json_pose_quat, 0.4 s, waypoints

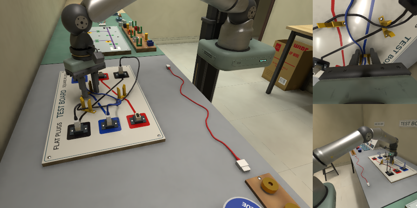R 235 -679 830, 0 0 -100, 53 -85 0, 32. Camera 823 -648 1172, -78 27 -57, 30 95 4
{"arm": {"position": [0.235, -0.679, 0.830], "rotation": [0.001, -0.961, -0.275, 0.000], "gripper": 0.032}}

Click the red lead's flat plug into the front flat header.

{"arm": {"position": [0.243, -0.672, 0.892], "rotation": [0.000, -0.963, -0.271, -0.006]}}
